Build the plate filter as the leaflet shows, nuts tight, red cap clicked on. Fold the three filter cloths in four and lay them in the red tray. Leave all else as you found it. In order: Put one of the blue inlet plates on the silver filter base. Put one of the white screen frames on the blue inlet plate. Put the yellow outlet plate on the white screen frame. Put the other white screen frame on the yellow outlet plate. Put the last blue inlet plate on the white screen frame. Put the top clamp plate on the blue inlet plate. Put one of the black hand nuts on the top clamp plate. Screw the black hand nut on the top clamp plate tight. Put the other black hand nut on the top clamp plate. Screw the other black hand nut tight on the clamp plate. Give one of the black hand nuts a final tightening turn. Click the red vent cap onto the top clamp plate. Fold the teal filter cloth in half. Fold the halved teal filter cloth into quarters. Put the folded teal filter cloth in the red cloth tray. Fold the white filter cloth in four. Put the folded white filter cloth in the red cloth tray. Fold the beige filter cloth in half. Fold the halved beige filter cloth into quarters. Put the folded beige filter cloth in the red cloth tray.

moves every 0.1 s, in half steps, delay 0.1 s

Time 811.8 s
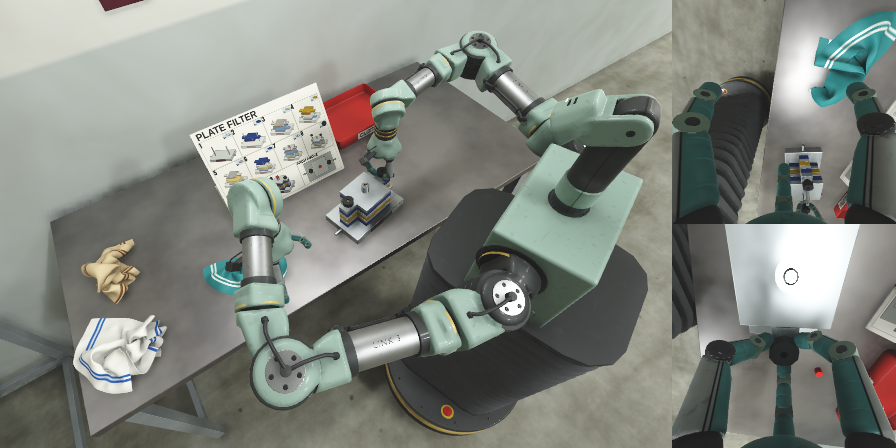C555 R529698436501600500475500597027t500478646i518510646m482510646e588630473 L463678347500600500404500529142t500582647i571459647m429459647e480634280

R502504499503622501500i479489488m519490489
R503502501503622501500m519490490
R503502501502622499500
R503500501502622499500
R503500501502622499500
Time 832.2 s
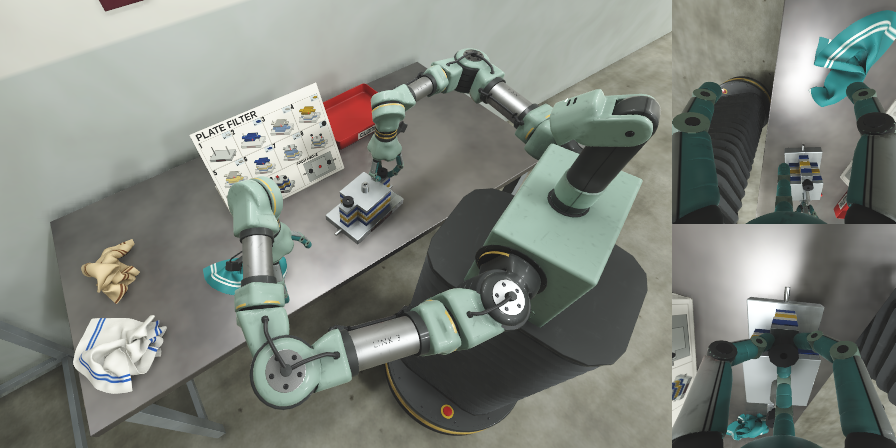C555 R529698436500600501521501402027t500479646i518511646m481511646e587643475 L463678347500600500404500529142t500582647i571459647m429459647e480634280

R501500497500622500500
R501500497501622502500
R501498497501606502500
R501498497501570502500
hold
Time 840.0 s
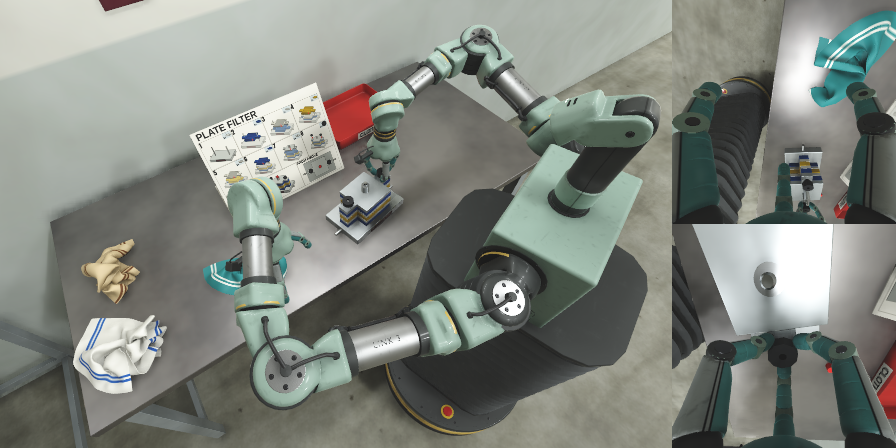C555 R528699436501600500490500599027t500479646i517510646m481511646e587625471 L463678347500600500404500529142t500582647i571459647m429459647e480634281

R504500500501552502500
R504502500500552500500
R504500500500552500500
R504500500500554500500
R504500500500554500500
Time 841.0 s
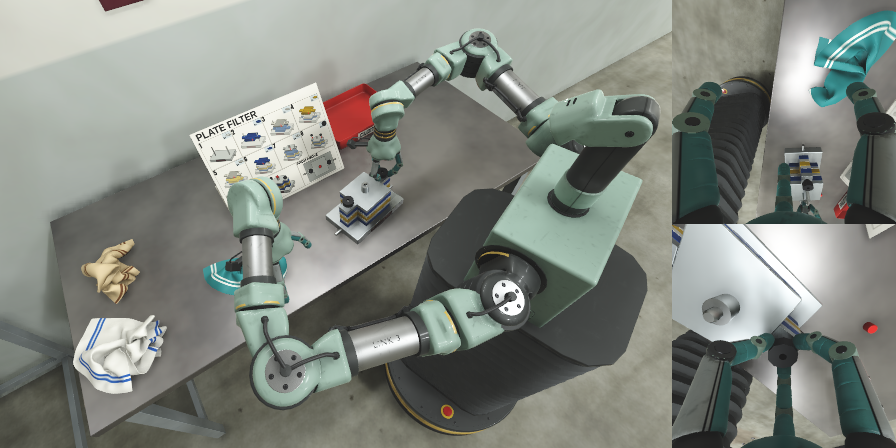C555 R528699436501600500558499581027t500479646i517510646m481511646e588628472 L463678347500600500404500529142t500582647i571459647m429459647e480634280

R504500500500552500500
R504500500500554500500
R504500500500554500500
R504500500500554500500
R504502500501552502500
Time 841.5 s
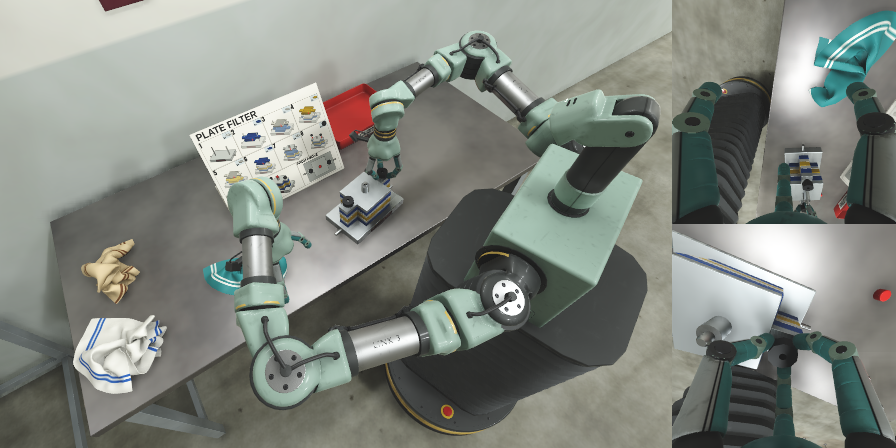C555 R528699437501600500583499556027t500479646i517510646m481511646e588629473 L463678347500600500404500529142t500582647i571459647m429459647e480634280

R504500500501552502500
R504500499500552500500
R504500499500554500500
R504500499500554500500
R504500499500554500500
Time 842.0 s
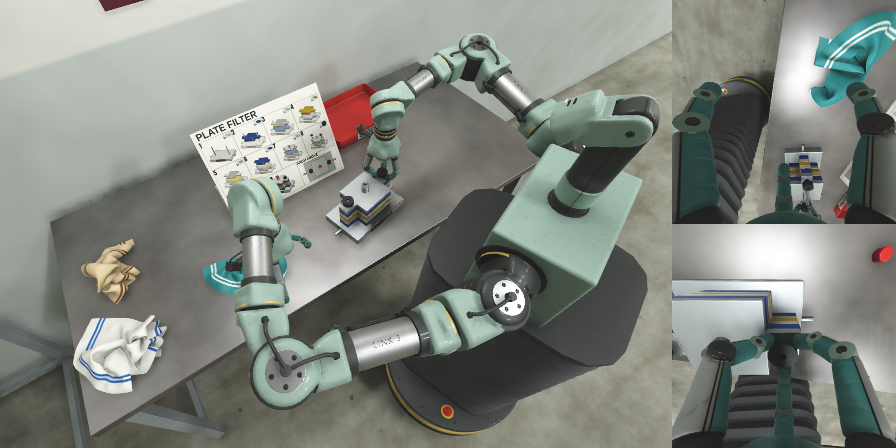C555 R529699437500600500598500520027t500479646i517510646m481511646e588631474 L463678347500600500404500529142t500582647i571459647m429459647e480634280

R504500499500552500500
R504500499500552500500
R504500499500552500500
R504500499500554500500
R504500499500554500500
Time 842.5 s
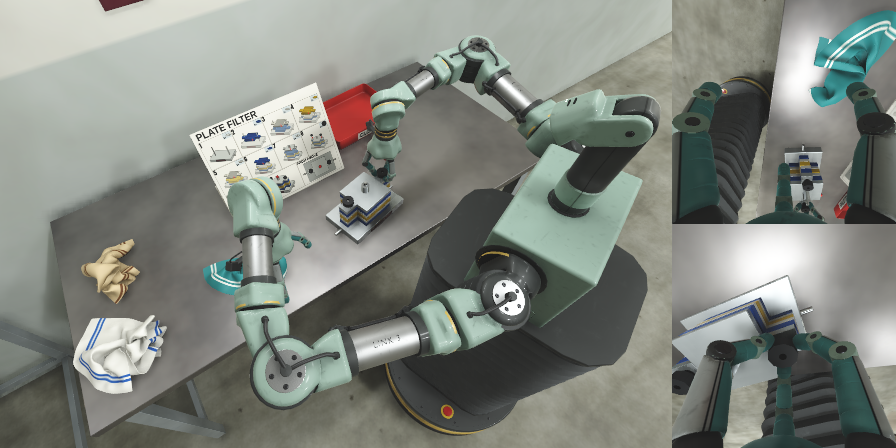C555 R529699437500600500599500484027t500479646i517510646m481512646e588633474 L463678347500600500404500529142t500582647i571459647m429459647e480634280

R504500499500554500500
R504500499500552500500
R504500499500552500500
R504500499500552500500
R504500499500552500500
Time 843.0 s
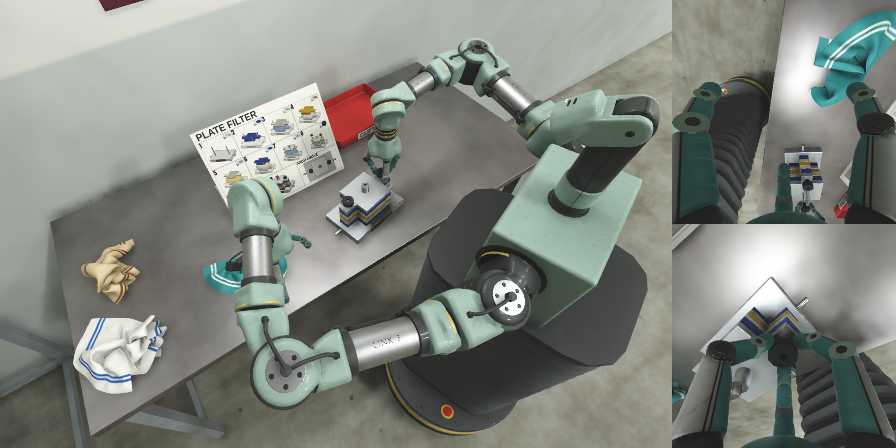C555 R529699437500600499589499454027t500479646i517510646m481512646e588635474 L463678347500600500404500529142t500582647i571459647m429459647e480634280

R504500499500554500500
R504500499500554500500
R504500499500554500500
R504500499500552500500m518486490
R502500499500552500500
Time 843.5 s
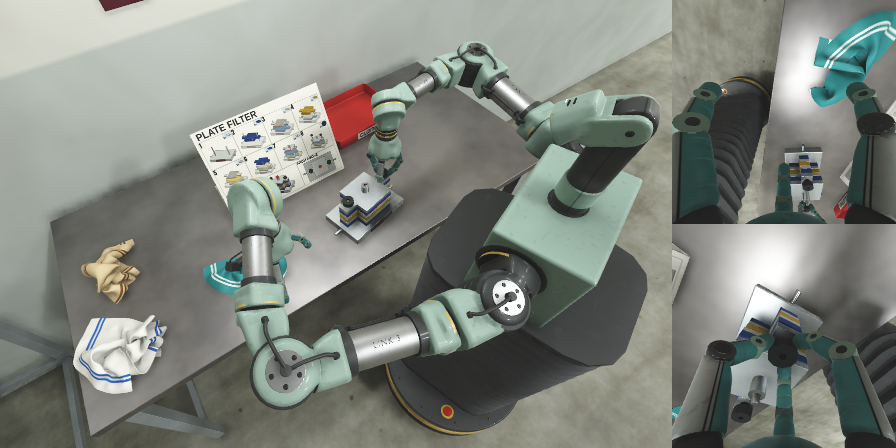C555 R529699436500600499564500423027t500479646i517510646m481511646e588637475 L463678347500600500404500529142t500582647i571459647m429459647e480634280

R502498499500552500500
R502500499500554500500
R502500499500554500500
R502498499500554500500
R502498499500552500500
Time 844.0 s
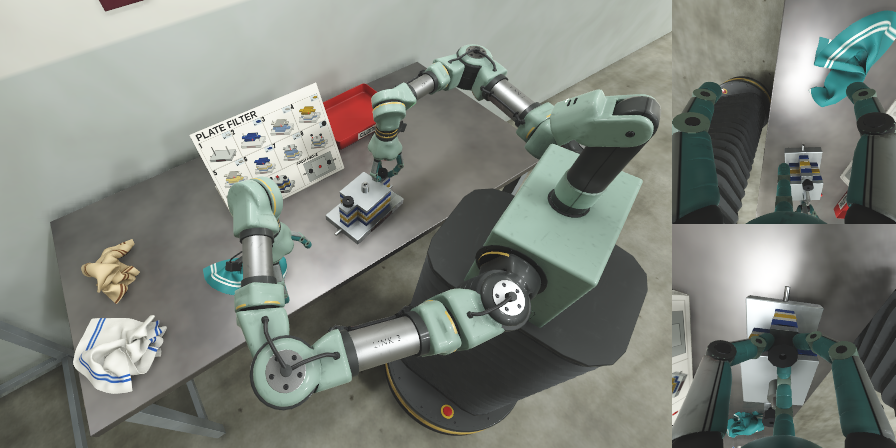C555 R529699436500600499533499406027t500479646i517510646m481511646e588639475 L463678347500600500404500529142t500582647i571459647m429459647e480634280

R502500499500552500500
R502500499500552500500
R502498499500554500500
R502498499500554500500
R502500499500554500500
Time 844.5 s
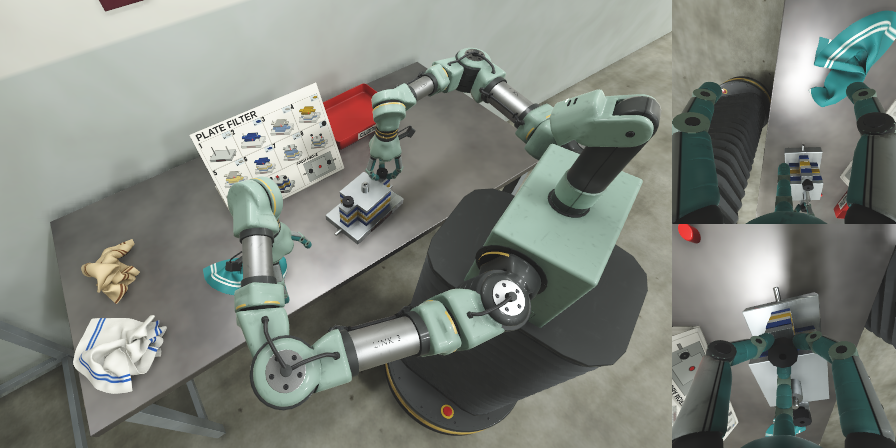C555 R529699436500600499498499400027t500479646i517510646m481511646e588642475 L463678347500600500404500529142t500582647i571459647m429459647e480634280

R502498499500552500500
R502498499500552500500
R502498499500552500500
R502500499500554500500
R502500499500554500500
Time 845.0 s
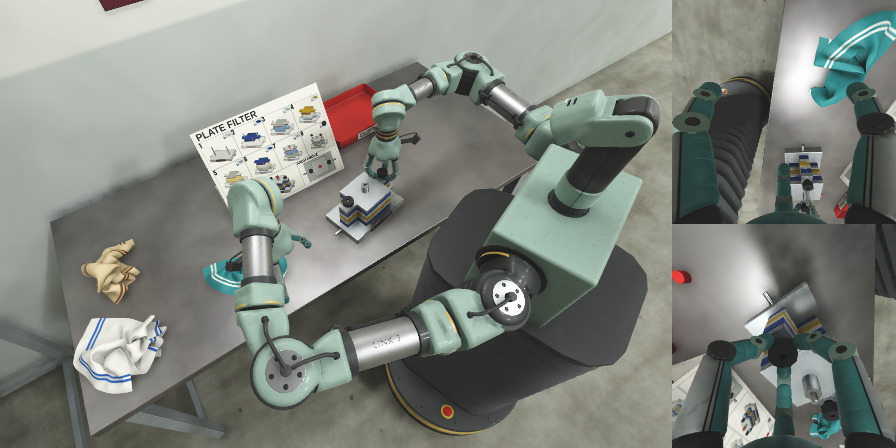C555 R529699436500600500463500407027t500479646i517510646m481511646e588644475 L463678347500600500404500529142t500582647i571459647m429459647e480634280

R502498499500552500500
R502498499500548500500
R502498499500534500500
hold
hold
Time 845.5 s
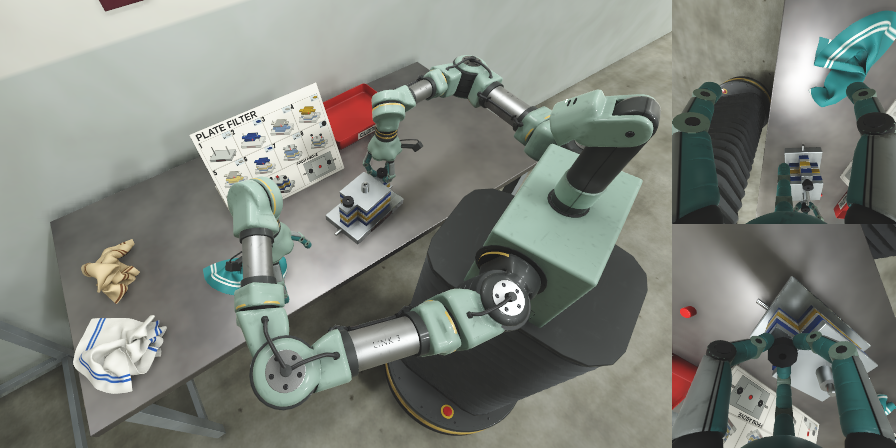C555 R529699436500600500438500422027t500479646i517510646m481511646e587646475 L463678347500600500404500529142t500582647i571459647m429459647e480634280

hold
hold
hold
hold
Rt500517492i482489490
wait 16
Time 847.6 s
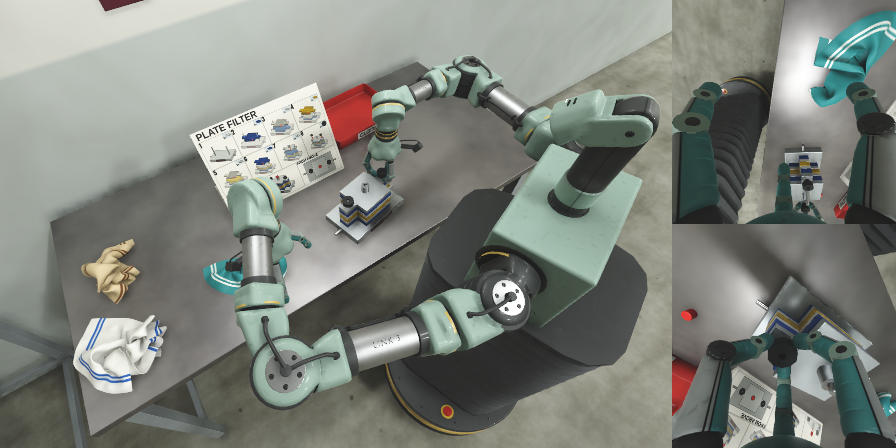C555 R529699436500600500438500422027t500479646i517510646m481511646e587646475 L463678347500600500404500529142t500582647i571459647m429459647e480634280

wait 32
Rt500510496i489494495m511491495
Rt500502499i498499499m502498499
Rt500499500i501501500m499501500
Rt500498500i502501500m498501500
Rt500497500i503502500m497502500
Rt500495500i505503500m496502500
Rt500495500i505503500m496502500
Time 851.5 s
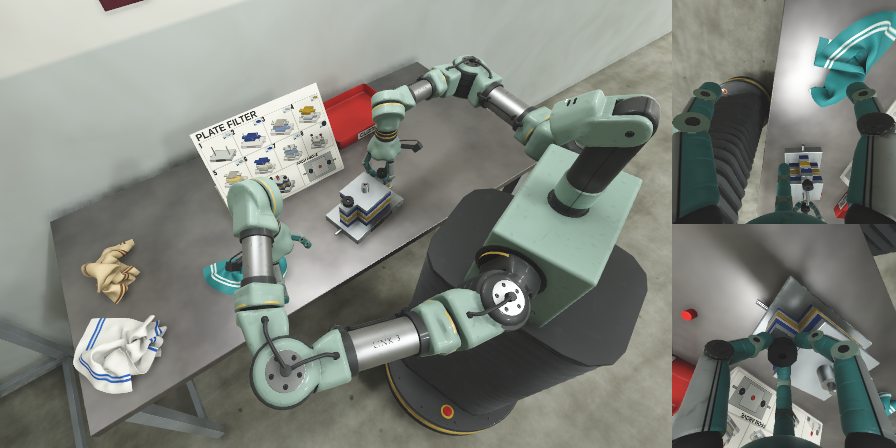C555 R529699436500600500437500422033t500475647i520512646m478513646e587646475 L463678347500600500404500529142t500582647i571459647m429459647e480634280

Rm498501500
hold
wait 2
R503496501501500502500
R501494504501484502500
R501494504501444502500
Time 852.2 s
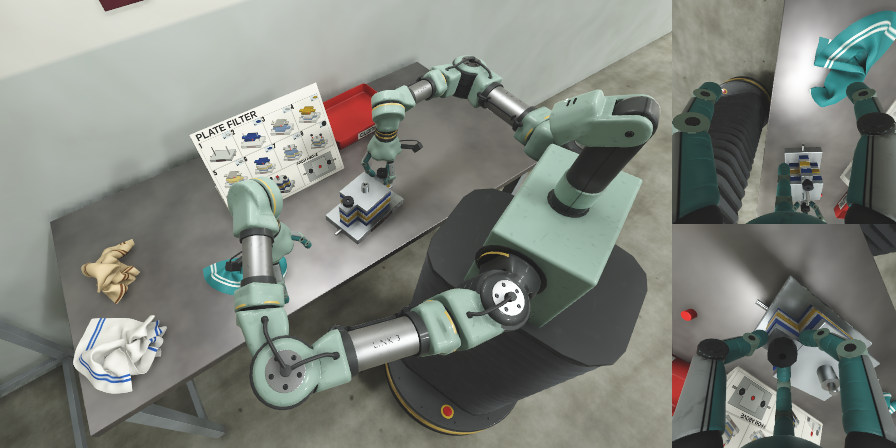C555 R529699436500600500438500422042t500471647i525514646m475514646e587646475 L463678347500600500404500529142t500582647i571459647m429459647e480634280

R501494502500404500500
R503496501500376500500
R502496499500364500500
R504498500500360500500
R504498500500358500500
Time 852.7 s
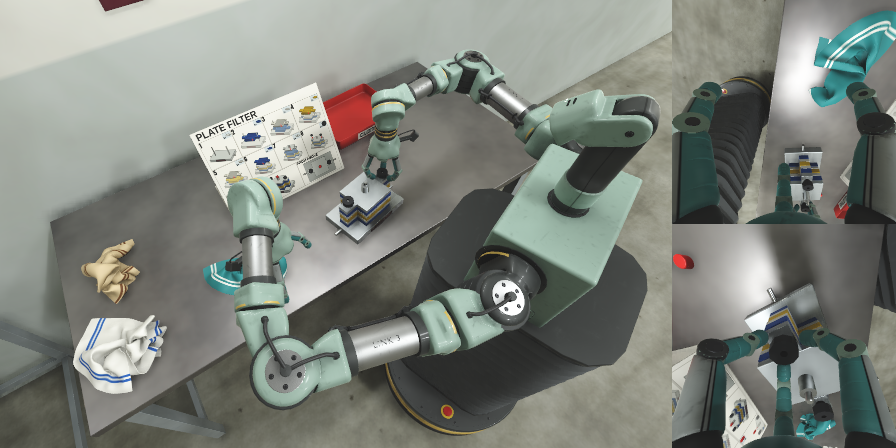C555 R529698436500600500499500400042t500471647i525514646m475514646e588640475 L463678347500600500404500529142t500582647i571459647m429459647e480634280

R504498500498356501500
R502496499498356501500
R503498501500358500500
R503498501500358500500
R504498499500358500500
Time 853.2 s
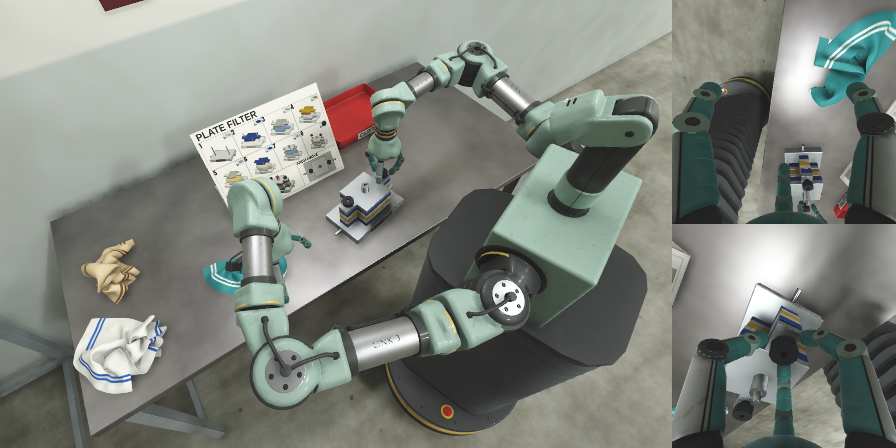C555 R529698436500600499581499442042t500471647i525514646m475514646e588634474 L463678347500600500404500529142t500582647i571459647m429459647e480634280

R502496499500358500500
R504498499500358500500
R503496501500358500500
R504498500500356500500
R504498500500356500500
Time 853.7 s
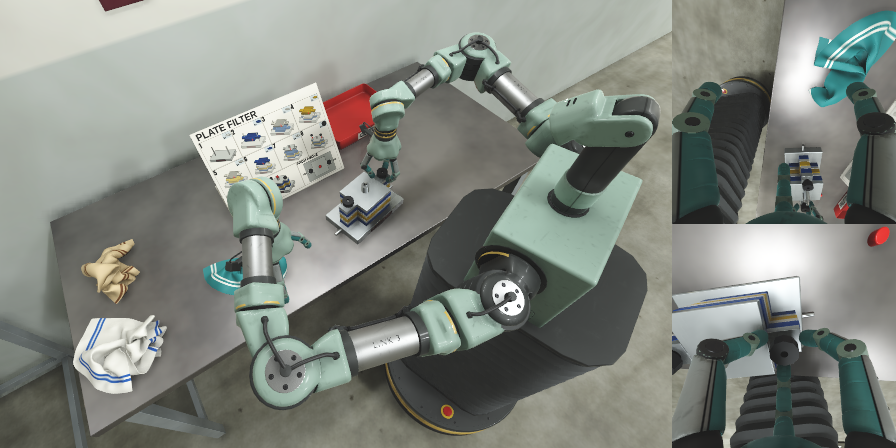C555 R529698436501600500597499524042t500471647i525514646m475514646e588630473 L463678347500600500404500529142t500582647i571459647m429459647e480634280

R502498499500356500500
R504498500500358500500
R503496501500358500500
R504498500500358500500
R502498499500358500500
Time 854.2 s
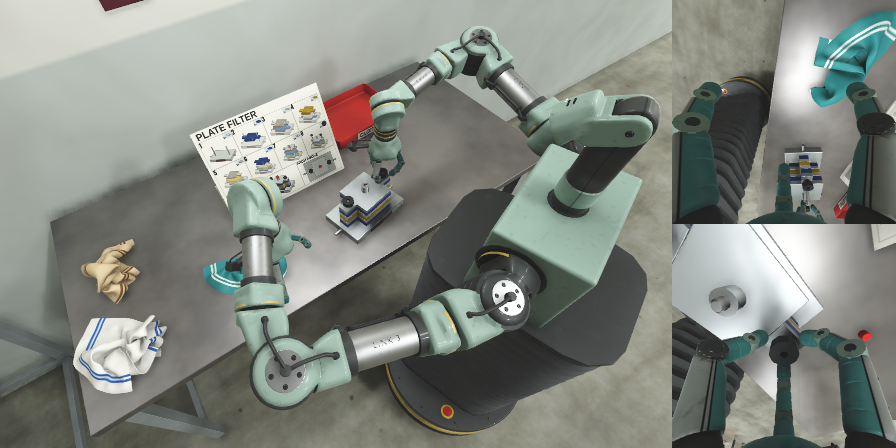C555 R529698436501600501527499596042t500471647i525514646m475514646e588625472 L463678347500600500404500529142t500582647i571459647m429459647e480634280

R502498499500358500500
R502498499499358498500
R503498501500372500500
R504496500500412500500
R504496500
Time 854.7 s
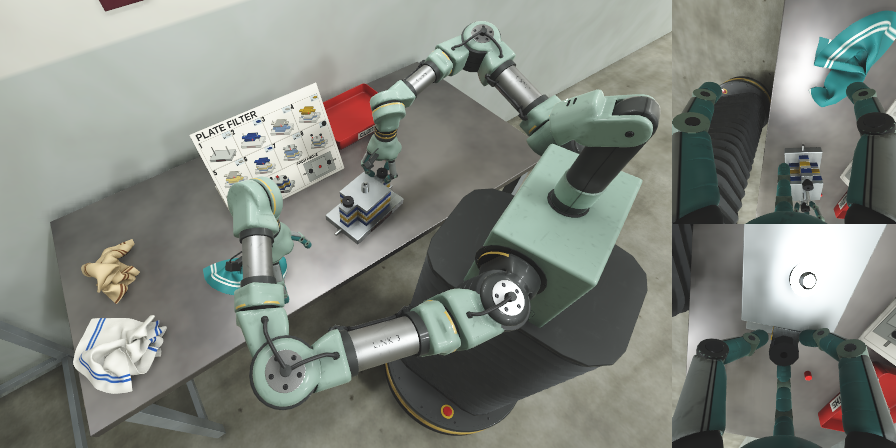C555 R529698436500600501439499579042t500471647i525514646m475514646e588622471 L463678347500600500404500529142t500582647i571459647m429459647e480634280

hold
hold
hold
R502498499500500500500t500503500i498499500m502499500
Rt500505500i496498500m504498500
Rt500505500
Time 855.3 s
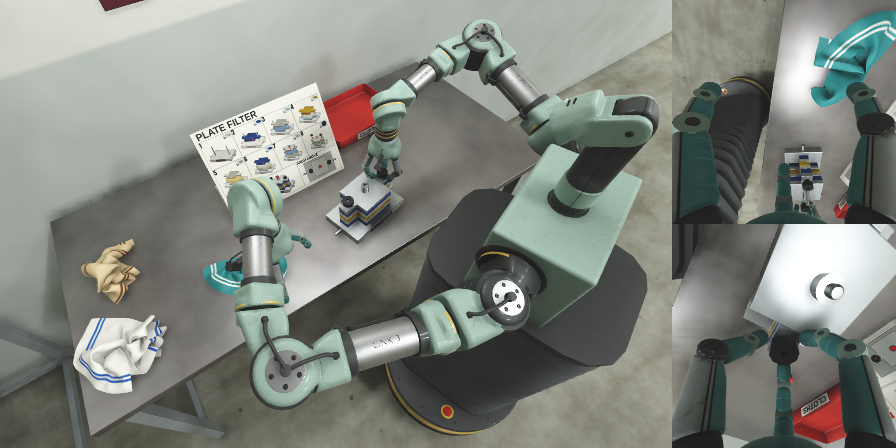C555 R529698436500600501430499571040t500472647i524514646m476514646e588622470 L463678347500600500404500529142t500582647i571459647m429459647e480634280

Rt500505500i496498500m504498500
Rt500505500i496498500m504498500
Rt500505500i496498500m504498500
Rt500500499i499499500m499500500
Rt500507497i492495496m509495496
Rt500515493i482489490m519489490
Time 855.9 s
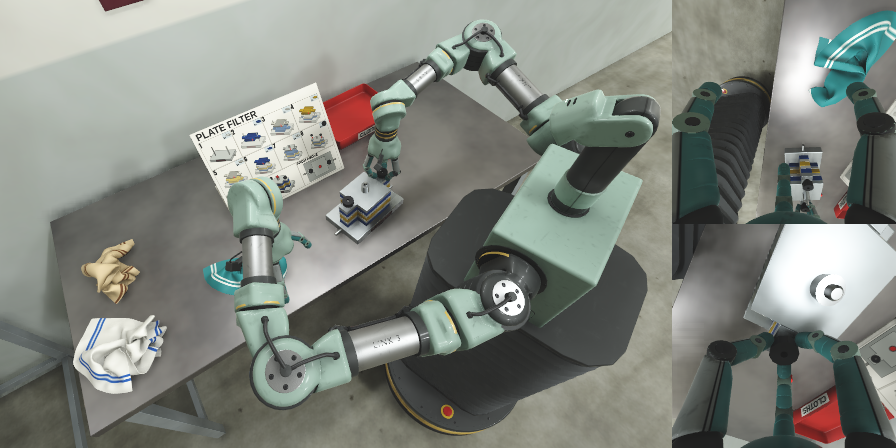C555 R529698436500600501430499571030t500478646i519512647m480512647e588622470 L463678347500600500404500529142t500582647i571459647m429459647e480634280

Rt500520491i477486486m524486486
Rt500518491i479487487m522487487
hold
Rm521487488
hold
R503496501500506500500
R503496501500520500500
R503496501500534500500
R503496501500546500500
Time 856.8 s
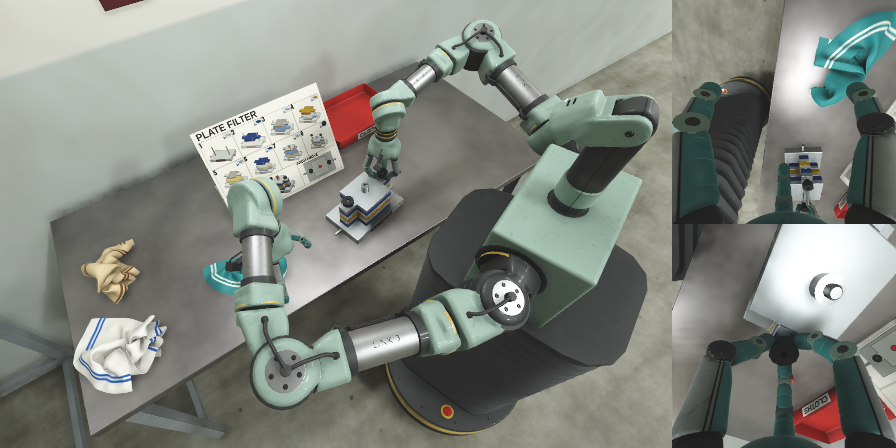C555 R529698436500600501433500574026t500479646i518511646m482512646e588622470 L463678347500600500404500529142t500582647i571459647m429459647e480634280

R503496501500550500500i479488488m520486488
R503496501501552502500
R502496499501552502500
R502496499501552502500
R502496499500552500500
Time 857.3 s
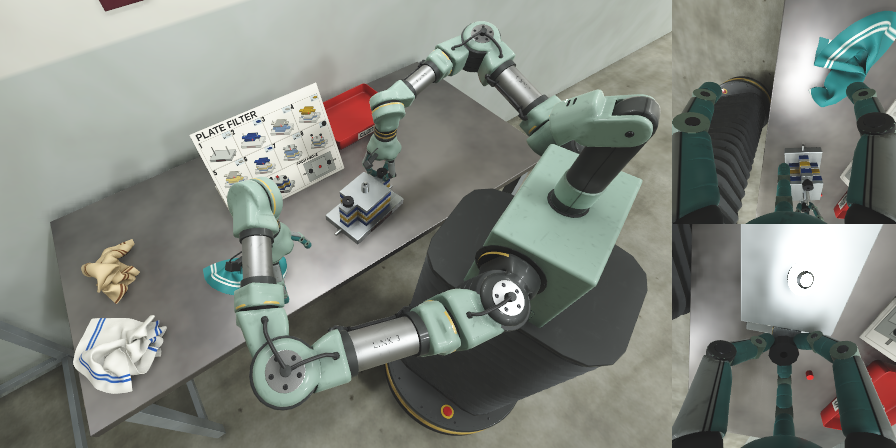C555 R529698436500600501461499592026t500479646i518511646m482511646e588623471 L463678347500600500404500529142t500582647i571459647m429459647e480634280

R503496501500552500500
R503496501500552500500t500518491i479487487m521485487
R503496501500552500500
R503496501501552502500
R502496499501552502500t500520490i478486486m522484486
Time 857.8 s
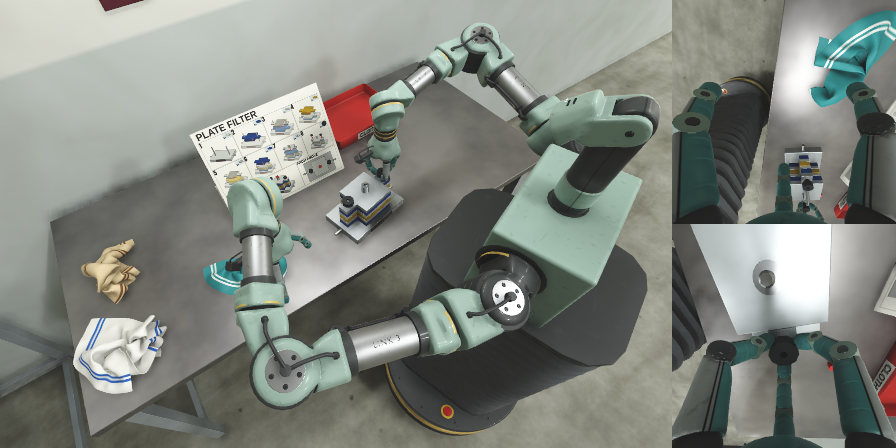C555 R529698436501600501495499600026t500479646i518511646m481511646e587624471 L463678347500600500404500529142t500582647i571459647m429459647e480634280

R502496499501552502500i477486486m523484485
R502496499500552500500t500521489i477485485
R502496499500552500500m524484484
R502496499500552500500
R502496499501552502500
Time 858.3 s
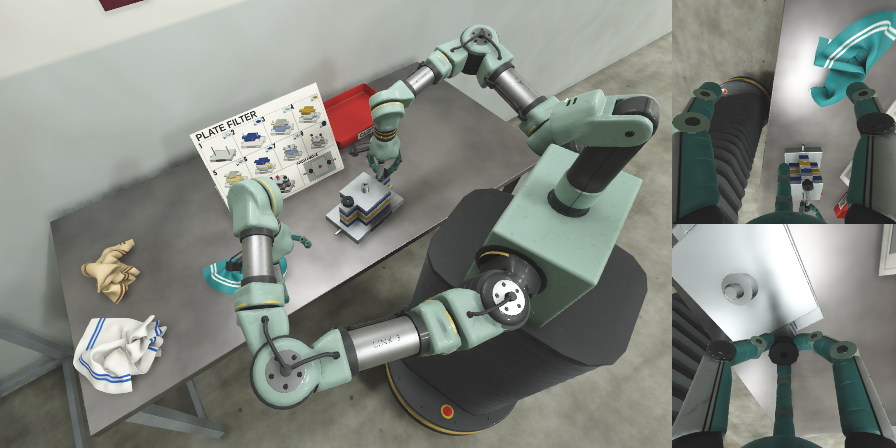C555 R529698436501600500530499595026t500479646i518511646m481511646e587626471 L463678347500600500404500529142t500582647i571459647m429459647e480634280

R503496501501552502500
R503496501501552502500
R503496501500552500500
R503496501500552500500
R503496501500554500500
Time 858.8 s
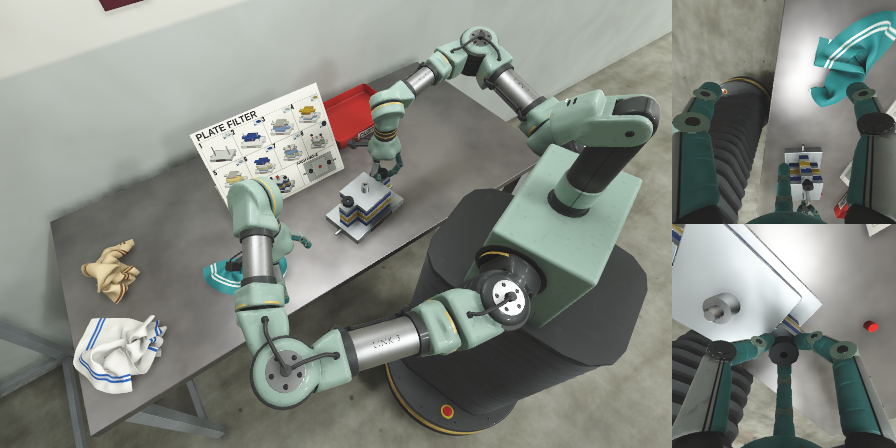C555 R529698436501600500561499579026t500479646i518511646m482511646e587627472 L463678347500600500404500529142t500582647i571459647m429459647e480634280

R503496501500554500500
R503496501500552500500m523483484
R503496501501552502500
R503496501501552502500
R503496501501552502500
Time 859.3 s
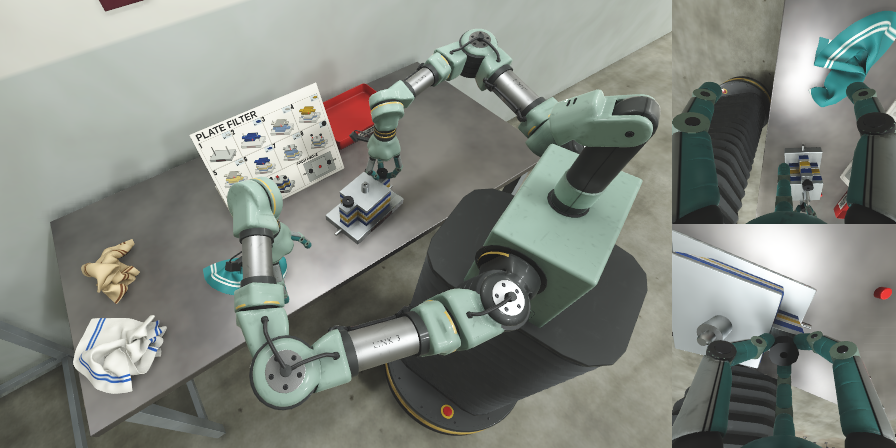C555 R529698436501600500585499553026t500479646i518511646m481511646e588628473 L463678347500600500404500529142t500582647i571459647m429459647e480634280

R503496501500552500500
R503496501500552500500
R503496501500552500500
R503496501500548500500
R503496501500538500500
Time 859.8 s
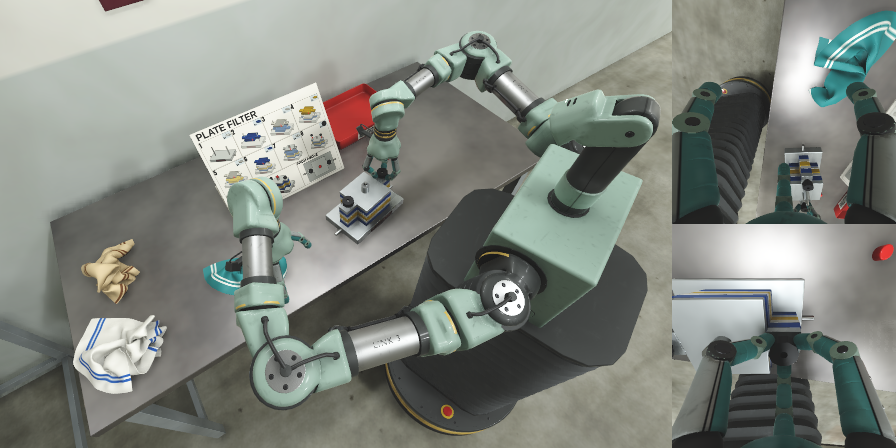C555 R529698436501600500597499523026t500479646i518511646m481511646e588630473 L463678347500600500404500529142t500582647i571459647m429459647e480634280

R503496501500528500500
R503496501500522500500
R503496501501518502500
R503496501501518502500
R503496501500516500500
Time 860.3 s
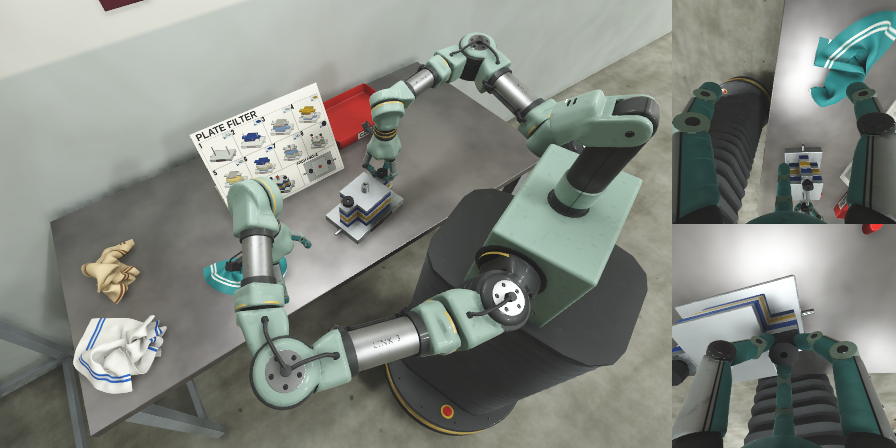C555 R529698436501600499600499501026t500479646i518511646m481511646e588631473 L463678347500600500404500529142t500582647i571459647m429459647e480634280

hold
hold
Rm523482484
hold
hold
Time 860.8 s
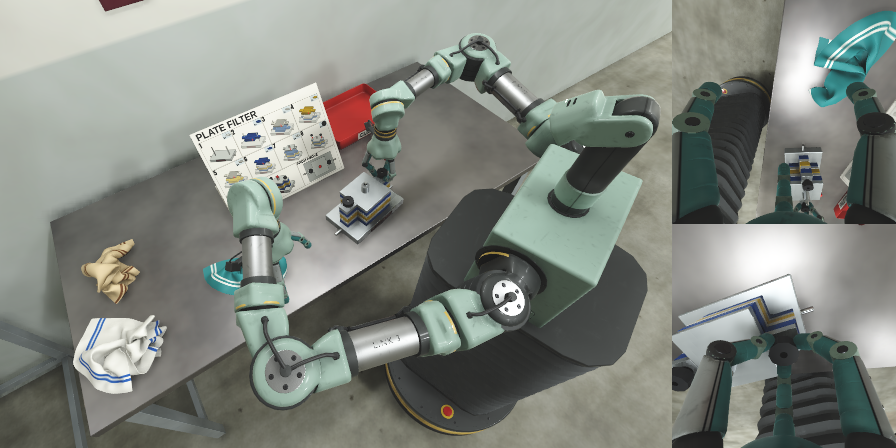C555 R529698436501600499600499495026t500479646i518511646m481511646e588631473 L463678347500600500404500529142t500582647i571459647m429459647e480634281

R503496501501514502500
R503496501501526502500
R503496501501538502500e496516501
R503496501500542500500
R501496502500532500500
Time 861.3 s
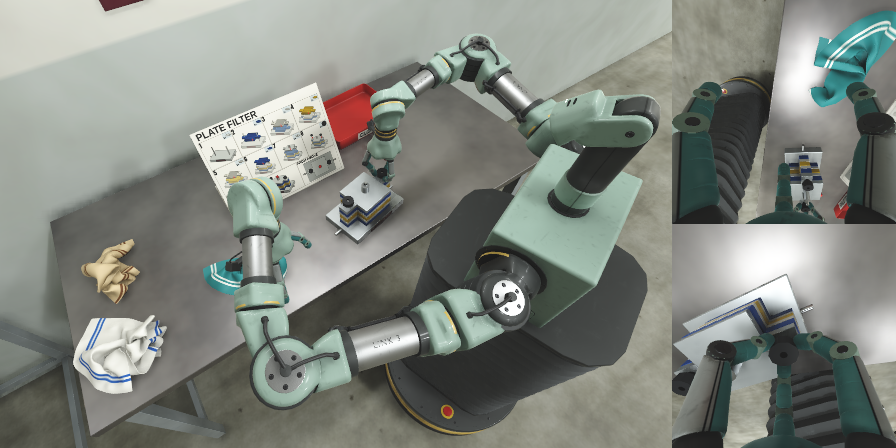C555 R529698436500600499598500482026t500479646i518511646m481511646e588633474 L463678347500600500404500529142t500582647i571459647m429459647e480634281

hold
hold
hold
hold
R503496501500514500500
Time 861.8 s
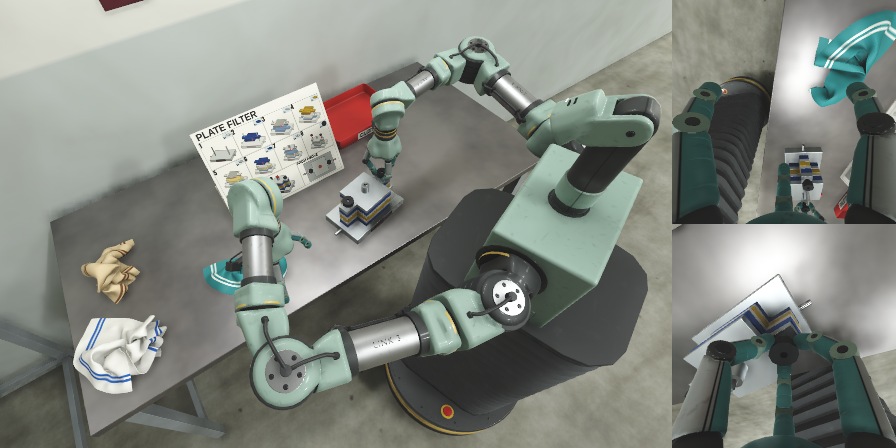C555 R529698436500600499596499471026t500480646i518511646m481511646e588634474 L463678347500600500404500529142t500582647i571459647m429459647e480634280

R503496501500528500500i478484485m523481484
R503496501500540500500
R503496501502542499500
R503496501502532499500
hold
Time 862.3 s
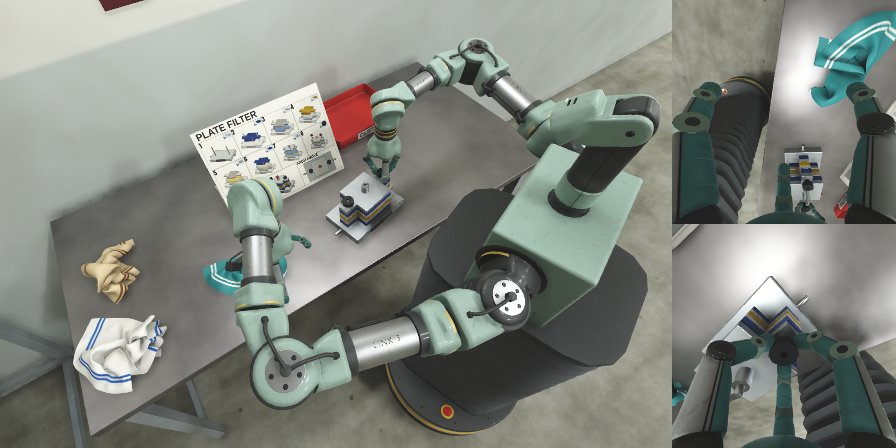C555 R529698436501600499588499453026t500479646i518510646m481511646e588634474 L463678347500600500404500529142t500582647i571459647m429459647e480634280

hold
hold
hold
R501496502501514502500
R501496502501528502500
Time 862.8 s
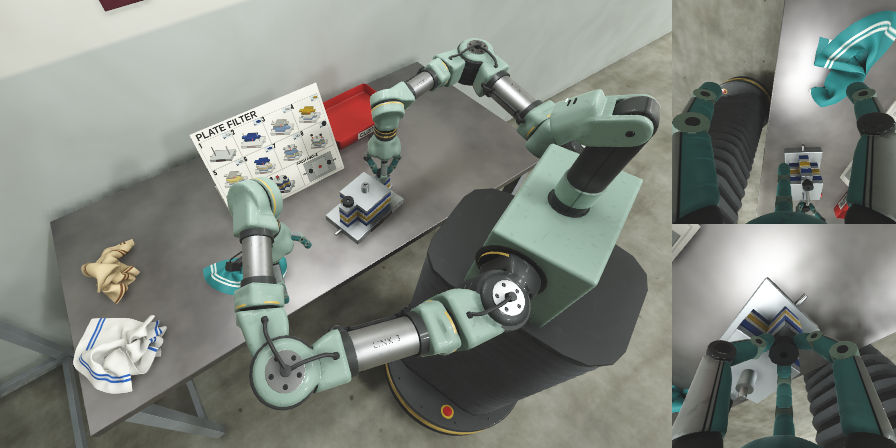C555 R529698436501600499585499448026t500479646i518510646m481511646e588635474 L463678347500600500404500529142t500582647i571459647m429459647e480634280

R503496501501540502500
R503496501500542500500
R503496501500532500500
hold
hold
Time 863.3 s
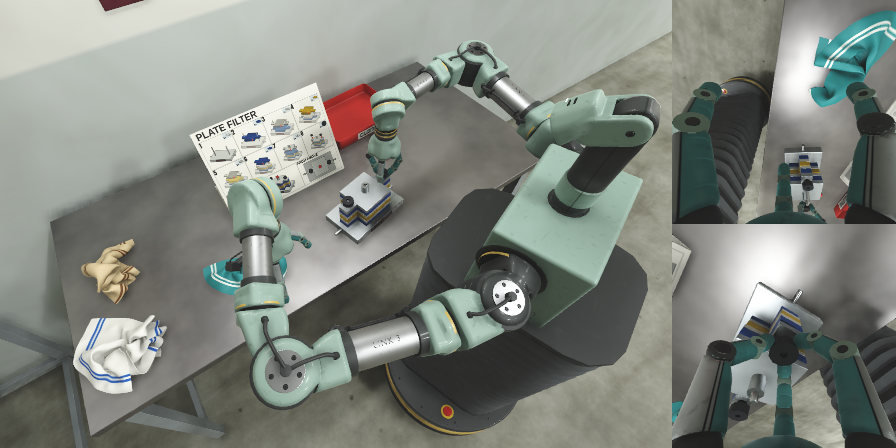C555 R529698436500600499571499429026t500479646i518510646m482511646e588636474 L463678347500600500404500529142t500582647i571459647m429459647e480634281

hold
hold
R503496501500514500500
R503496501500528500500m522480484
R503496501500540500500
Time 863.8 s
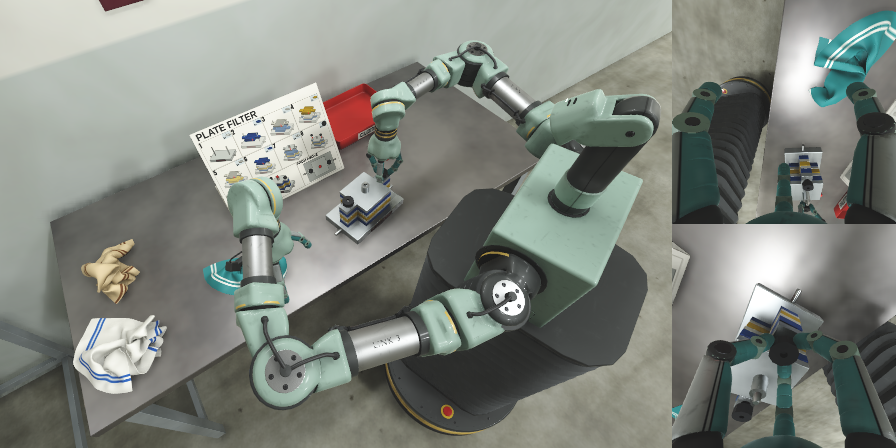C555 R529698436500600499568499427026t500479646i518510646m482511646e588636474 L463678347500600500404500529142t500582647i571459647m429459647e480634280

R503496501500542500500
R503496501500532500500
hold
hold
hold
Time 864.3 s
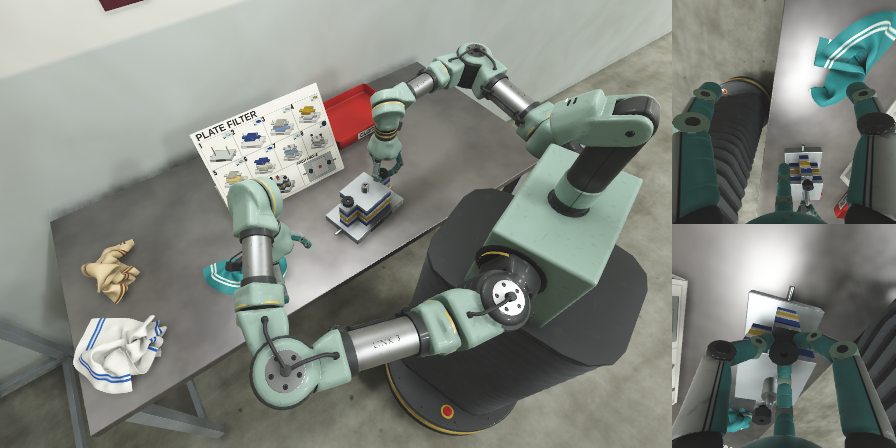C555 R529698436500600499550499414026t500479646i518510646m482511646e588638475 L463678347500600500404500529142t500582647i571459647m429459647e480634280

hold
R503496503500514500500
R503496501500528500500
R503496501501540502500i477486486m521479484
R503496501501542502500
R503496503500532500500
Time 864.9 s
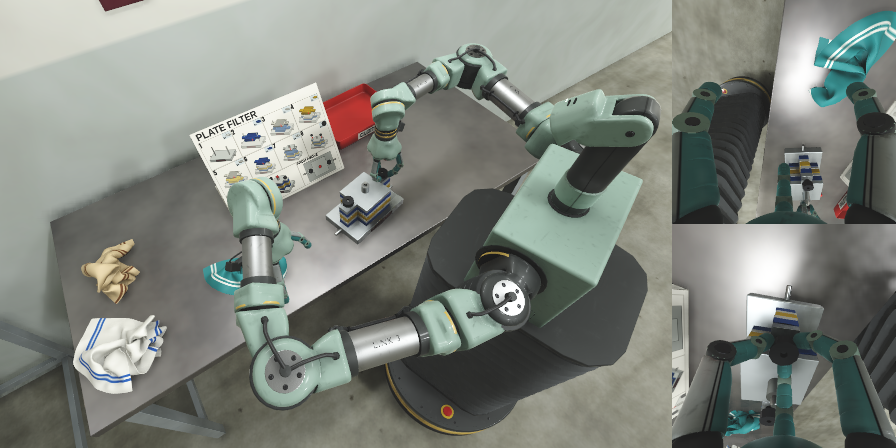C555 R529698436500600499538499407026t500479646i518510646m482511646e588639475 L463678347500600500404500529142t500582647i571459647m429459647e480634280

hold
hold
hold
hold
R503496501501514502500
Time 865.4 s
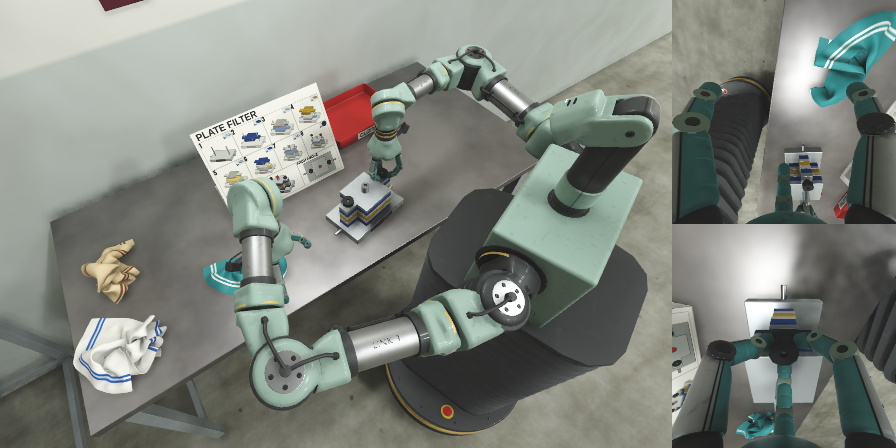C555 R529698436500600499528499404026t500479646i518510646m482511646e588639475 L463678347500600500404500529142t500582647i571459647m429459647e480634280

R503496501501528502500
R503496501500540500500
R503496503500544500500
R503496503500534500500
hold
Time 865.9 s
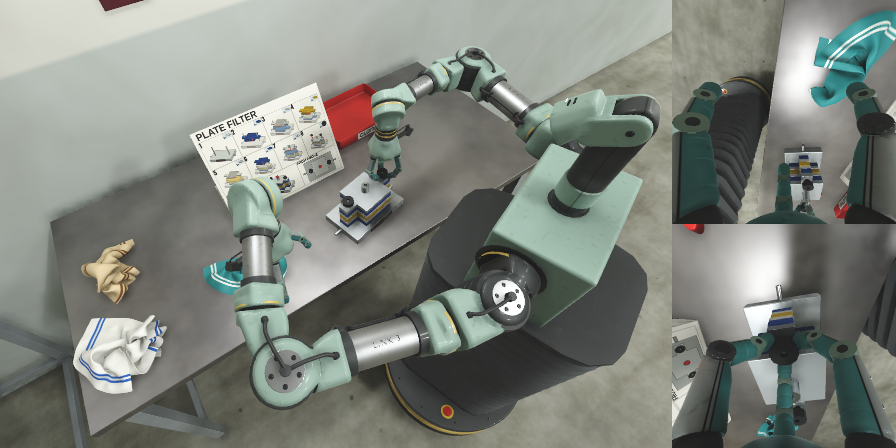C555 R529698436500600499509499400026t500479646i519509646m482511646e588640475 L463678347500600500404500529142t500582647i571459647m429459647e480634281

Ri476488486m520478484
hold
hold
R503496503500514500500
R503496503500528500500m519477484
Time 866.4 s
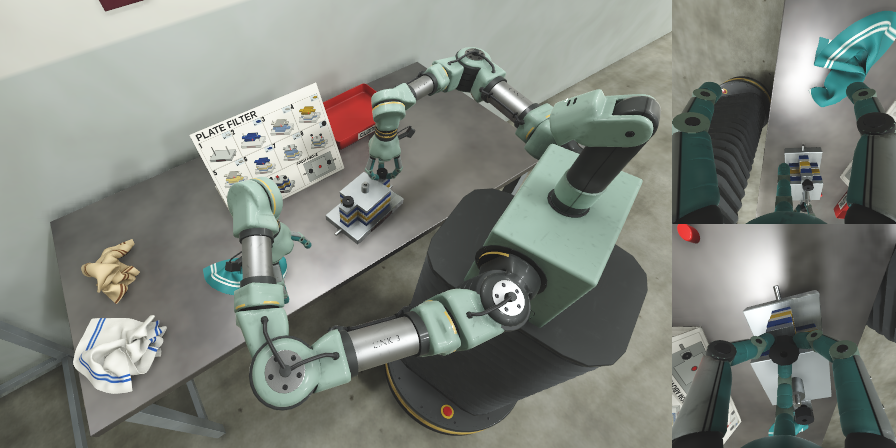C555 R529698436499600499503499400026t500479646i519510646m482512646e588641475 L463678347500600500404500529142t500582647i571459647m429459647e480634280

R503496503500542500500
R505496502500544500500
R505496502500534500500
hold
Ri475489486m519476484
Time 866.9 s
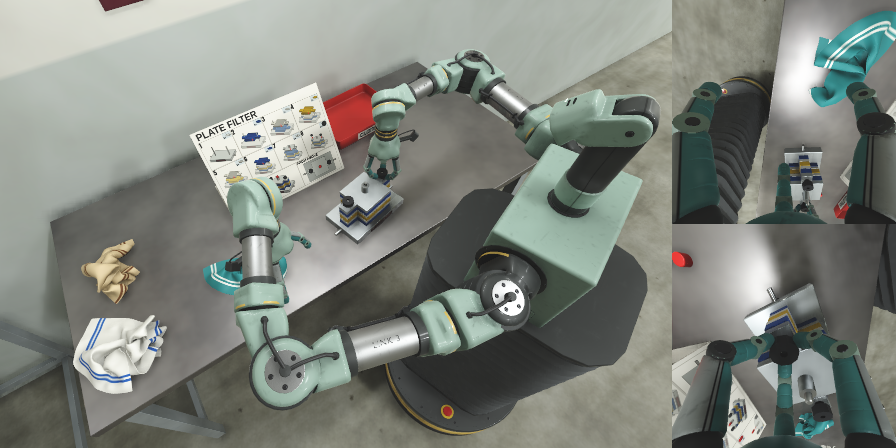C555 R529698436499600499480499402026t500479646i519509646m482512646e588642475 L463678347500600500404500529142t500582647i571459647m429459647e480634280

hold
hold
Rt500525486i471487481m523474479
Rt500530481i465484474m529471472
Rt500531481i464483473m530471471
